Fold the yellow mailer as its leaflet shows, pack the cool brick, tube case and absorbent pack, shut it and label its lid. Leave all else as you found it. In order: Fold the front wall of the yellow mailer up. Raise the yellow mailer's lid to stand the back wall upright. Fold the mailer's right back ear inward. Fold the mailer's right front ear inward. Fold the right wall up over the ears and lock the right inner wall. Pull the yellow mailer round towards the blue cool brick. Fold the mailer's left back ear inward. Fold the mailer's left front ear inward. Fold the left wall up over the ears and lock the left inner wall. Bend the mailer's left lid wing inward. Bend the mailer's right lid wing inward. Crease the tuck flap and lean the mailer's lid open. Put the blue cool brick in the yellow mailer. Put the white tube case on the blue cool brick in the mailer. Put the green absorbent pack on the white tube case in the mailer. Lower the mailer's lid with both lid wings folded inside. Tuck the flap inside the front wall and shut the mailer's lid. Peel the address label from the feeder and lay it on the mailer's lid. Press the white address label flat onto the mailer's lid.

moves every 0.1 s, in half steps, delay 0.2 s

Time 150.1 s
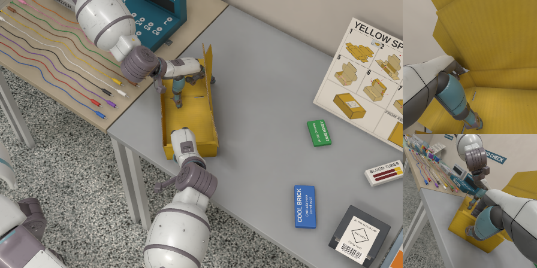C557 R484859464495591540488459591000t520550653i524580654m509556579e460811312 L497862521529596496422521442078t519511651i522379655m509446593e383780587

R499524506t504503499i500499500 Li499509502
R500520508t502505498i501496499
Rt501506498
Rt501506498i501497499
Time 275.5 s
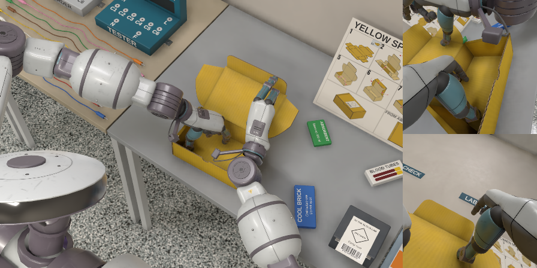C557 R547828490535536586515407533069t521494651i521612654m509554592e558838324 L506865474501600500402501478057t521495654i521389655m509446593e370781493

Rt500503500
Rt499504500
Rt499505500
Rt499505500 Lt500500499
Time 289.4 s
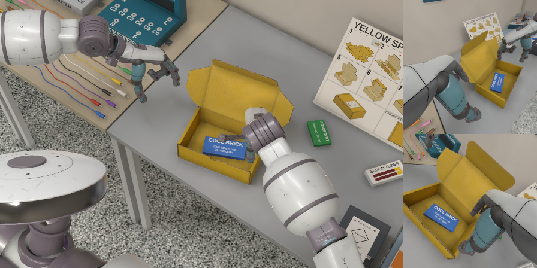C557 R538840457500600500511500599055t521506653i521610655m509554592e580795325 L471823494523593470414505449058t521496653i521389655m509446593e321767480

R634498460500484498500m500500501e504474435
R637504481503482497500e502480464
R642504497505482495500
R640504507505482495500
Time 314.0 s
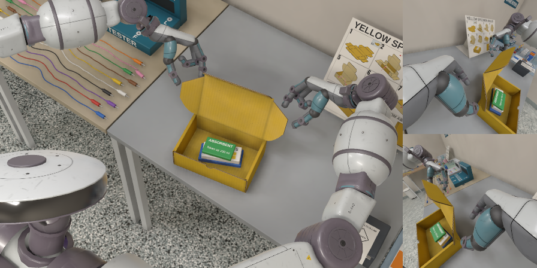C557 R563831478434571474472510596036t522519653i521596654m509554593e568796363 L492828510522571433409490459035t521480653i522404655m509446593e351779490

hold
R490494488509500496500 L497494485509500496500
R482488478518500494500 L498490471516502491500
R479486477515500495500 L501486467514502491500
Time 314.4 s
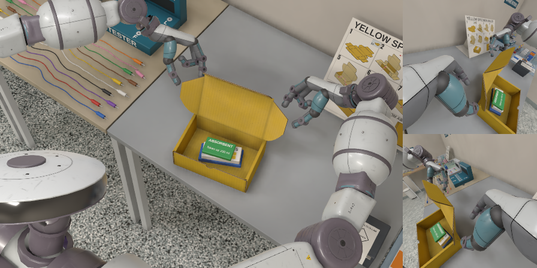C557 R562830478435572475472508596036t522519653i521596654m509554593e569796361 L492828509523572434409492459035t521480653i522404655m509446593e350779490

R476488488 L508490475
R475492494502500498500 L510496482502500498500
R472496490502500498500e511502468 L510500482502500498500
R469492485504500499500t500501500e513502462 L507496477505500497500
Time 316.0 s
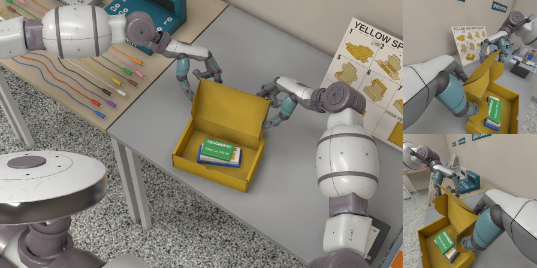C557 R542826476439578487473494596036t521519653i521597654m509554593e573802347 L504825494529579445409505460037t522482653i522404655m509446593e352776491

Rm499500500
Lt501496500
Lt500496499
Rm500500501
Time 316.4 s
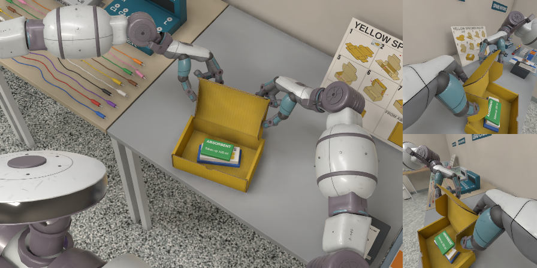C557 R542826476439578487473494596036t521519653i521597654m508554593e573802348 L504825494529579445409505460036t522481653i522404655m509446593e352776491

Lt500496499
hold
R492500492506496501500 L494500490507498495500
R480498477520490504500e501518467 L480500471517494487500t500495500
R475500466528488502500t501503499 L471500455526492483500
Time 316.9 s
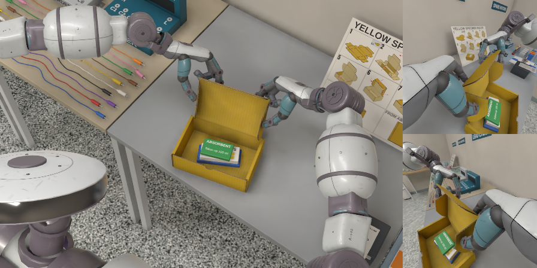C557 R542826476439578487473494596036t521519653i521597654m508554593e573802348 L504825494529579445409505460035t522481653i522404655m509446593e352776491

R474502459534492495500 L470500450531494480500
R478506460535496491500 L477504454533498483500m500500499
R484506462535498489500t502502500 L484508460533500483500t500498501
R485510466533498491500 L487512464530500484500t500499501
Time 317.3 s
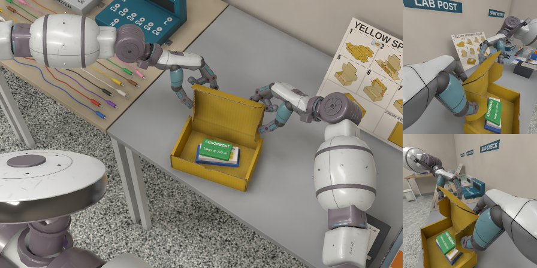C557 R537826470441580499466476591035t521520653i521597654m508554593e574808335 L499825487540583462412524459033t521478653i522404655m509446593e339773488

R487512466531498490500 L487516466530502484500
R487514468531498490500 L485518466530502484500t501499500
R487514468531498490500e493528439 L487518468530502484500t501499500
R489514475524500493500e494522452 L489516477523500487500t501500500m500500501
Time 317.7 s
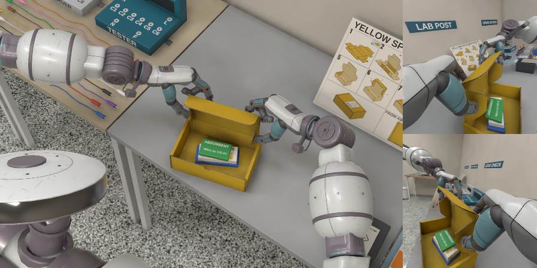C557 R535828464447583517463459583035t522521653i521597654m508554593e573814322 L497827480549585480415541467034t521479654i522404655m509445592e333778485

R494508488513500497500e495510474 L496508489
Rt500501501 Lt501500499
Lm500501500
L500506502
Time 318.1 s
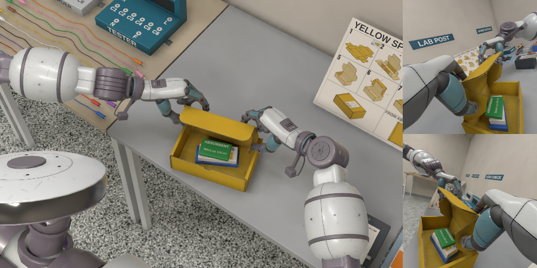C557 R533830460450582529460449576035t522521653i521597654m508554593e572817315 L495829476555583491418551474035t521480654i522404655m509445593e329786482

Rt500501500 Lt500499500
R498502498502500500500 L498502498502500498500
R488512489513494499500 L490510488511498496500
R480522479524490495500t500501500 L480518477518496492500
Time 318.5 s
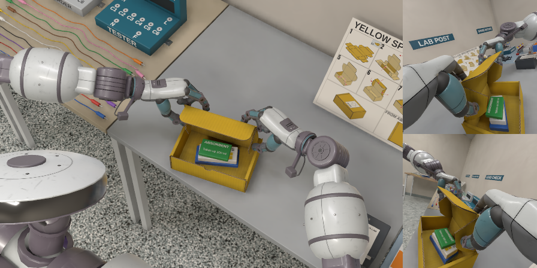C557 R533830460450582529460449576035t521520654i521597654m508554593e572817315 L495829476555583490418551473035t522481653i522404655m509446593e329786482

R477530472530490492500 L477522472523498487500
R484528472532492493500t500500499 L483520476526502485500
R489530475530494492500m501500500 L488522479523504487500m500499500
R492530480528494492500 L492524482521504488500
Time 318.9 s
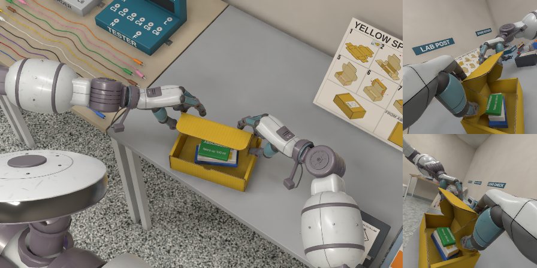C557 R531833457451579537455441567035t521520654i521597654m508554593e569823311 L492832473559581499421557478035t521481653i522404655m509446593e325794477

R494530482526494494500t501500500 L493524484521506488500
R494530482524494495500t501501500e474538478 L493522484521506488500
R496520489515496497500t501504500i501495500m499500498 L493522486519506488500
R497512495507498497500t501508500i501491500m500499496 L495520487517504489500
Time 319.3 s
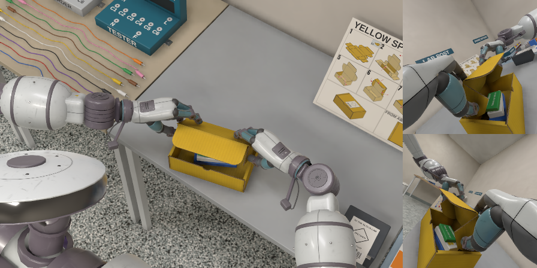C557 R529839453453571552449430550036t521520653i521598654m509554593e562833303 L490837469566574511426567492035t521481653i522404655m509445593e320807470

Rt501510499i501489499 L497512493512502492500t501498500
Rt501508499i501492499m500500496
Rt500506500m500500496 L502502500
Rt500502500i500497500m500500496
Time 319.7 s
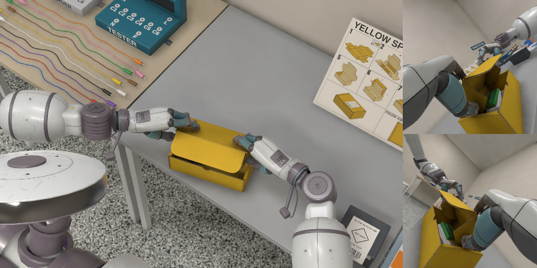C557 R529840452453569555447428546029t521524653i522593654m509553590e561835302 L489839467571568517430572501035t521480653i522404655m509445593e318814465

Rt500501500i500498500m500500496
Rt500499500i500499500m500501498
Rm500501500 L498494502497500505500
Rt500499500i500499500m500500503 L490484506493502513500
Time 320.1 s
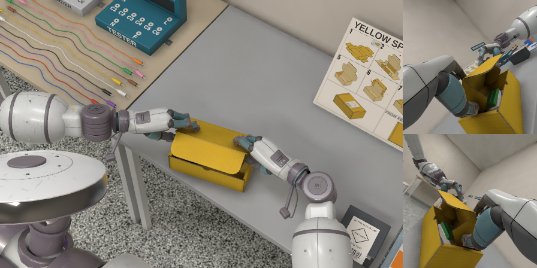C557 R529841452453570555448428546029t521525653i521594654m509554584e561835302 L489840467571568517430572501035t521480653i522404655m509445593e318814465

R500500500m500500504 L483476511490502518500
Rm500500504 L479476512489502520500
Ri500499500 L479478510487500520500e500414529
Rm500500502 L486476507487498524500t500501500e508426526
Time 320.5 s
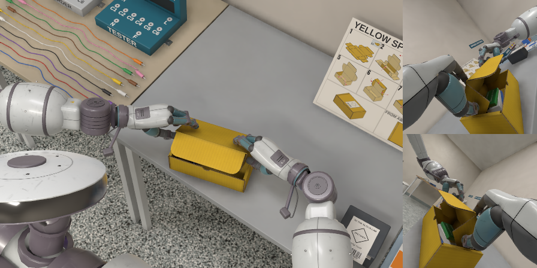C557 R529841452453570555447429546031t521524653i521594654m509554587e561835302 L488837468566574513426567499035t522480653i522404655m509445593e318804470

Rm500500502 L495474503486496528500e520436529
Rt501500500 L500472498485496529500e528446529
L503472497480494534500e536454531
Ri500499500 L507466497474488541500e553454536
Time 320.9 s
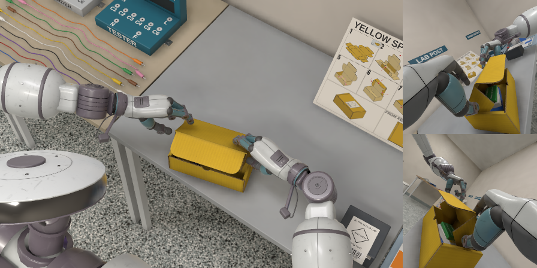C557 R529841452453570555447429546031t521523653i521595654m509554590e561835302 L484832470551585507415552492035t522480653i522404655m509445593e320786477

Rm500500501 L509462496469484546500e567452541
L512460494467482548500
L514468491464476543500
Ri500499500 L523480487465466537500
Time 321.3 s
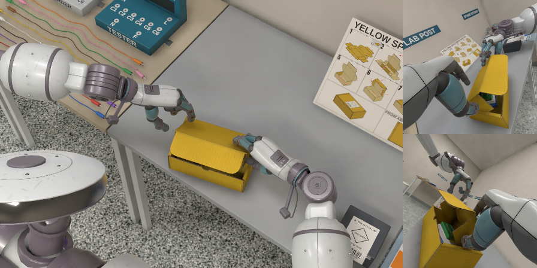C557 R529840452453570555447429546032t521523653i521595655m509554591e561835302 L484826468526596493406524477035t522480653i522404655m509445593e333777485

L531496480466456531500
L538506476468450524500e585496523
L539514474471448518500e572500518
L539516472475450513500
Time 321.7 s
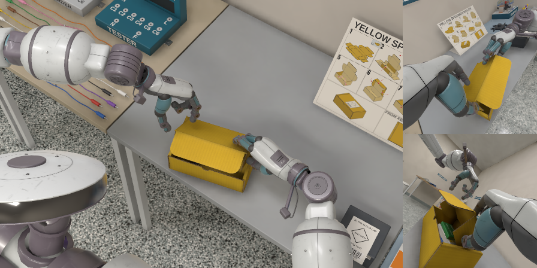C557 R529841452453570555447429546032t521523653i521595655m509554591e561835302 L487823465507597475411495456035t522480653i522404655m509445593e345775489

L535520471489464504500
L527524469514492491500
L516522473528512486500
L508512483
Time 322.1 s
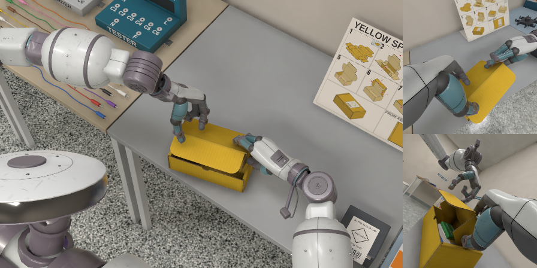C557 R529841452453570555447429546032t521523653i521596655m509554591e561834302 L496826458511592462431479431035t522480653i522404655m509445593e359777492

hold
hold
hold
hold
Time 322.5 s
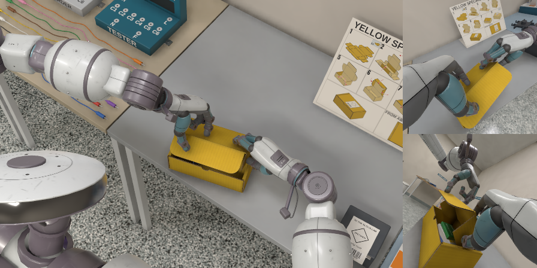C557 R529840452453570555447429546032t521523653i521596655m509554591e561834302 L498829456514595472426491433035t522480653i522404655m509445593e360779492

hold
L500502502
hold
hold
hold
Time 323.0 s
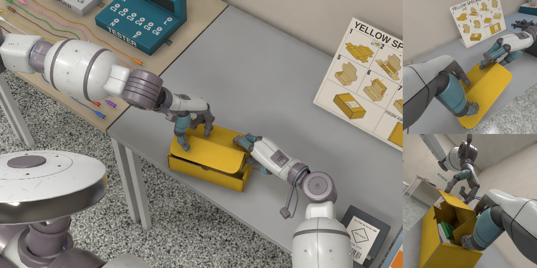C557 R529841452453570555447429546032t521523653i521596655m509554591e561834302 L498829456514595472426491433035t522480653i522404655m509445593e359779492

L496506499516502493500
L493510496530502486500
L492514492537502482500t499500500e485520495
L492514490537500480500e489526493
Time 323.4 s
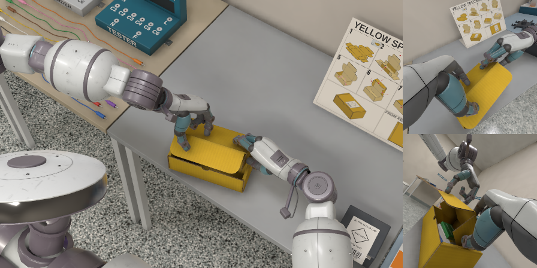C557 R529841452453570555447429546032t521523653i521595655m509554591e561834302 L497830456516596478425497434035t522480653i522404655m509445593e358780492

L493514492537500480500e489530493
L493518492537500482500
L497514495536506484500
L499516496535510489500t499500500
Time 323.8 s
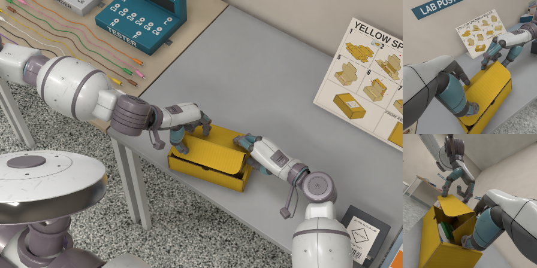C557 R529841452453570555447429546032t521522653i521595655m509554591e561835302 L496832456529596502426524437035t522480653i522404655m509445593e356786491

L500516498535512489500
L500516498535512489500e493524492
L500516498533512491500
L500514498530510492500
